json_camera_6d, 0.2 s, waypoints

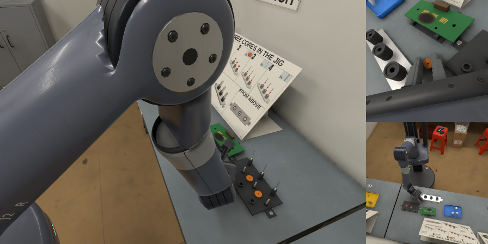R 95 122 637, 12 -8 99, 99 13 -11, 19. Base. Camera 516, 3 -76 -64
{"arm": {"position": [0.095, 0.122, 0.637], "rotation": [0.122, -0.988, -0.099, 0.986, 0.132, -0.106], "gripper": 0.019}, "base": [0.000, 0.000, 0.000]}

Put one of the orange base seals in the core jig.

{"arm": {"position": [0.095, 0.117, 0.632], "rotation": [0.122, -0.988, -0.099, 0.986, 0.132, -0.105], "gripper": 0.018}, "base": [0.000, 0.000, 0.000]}
